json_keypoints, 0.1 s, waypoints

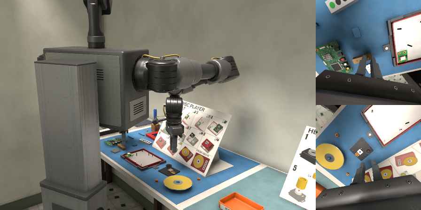R 320 -202 101, 0 0 -100, 76 65 0, 20. L 402 124 41, 0 0 -100, -83 -56 0, 13. Base. Camera -797 -669 622, 87 43 -25, 44 -90 1
{"right": {"points": [320.3, -202.0, 221.4, 304.7, -215.1, 101.5, 335.0, -189.4, 101.3]}, "left": {"points": [402.9, 124.1, 161.2, 388.6, 115.0, 41.2, 416.1, 133.7, 41.1]}, "base": [0.0, 0.0, 0.000]}

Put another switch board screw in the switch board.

{"right": {"points": [320.5, -201.4, 221.3, 305.0, -214.5, 101.3, 335.3, -188.8, 101.2]}, "left": {"points": [402.8, 124.8, 152.6, 388.7, 115.7, 32.6, 416.1, 134.4, 32.6]}}
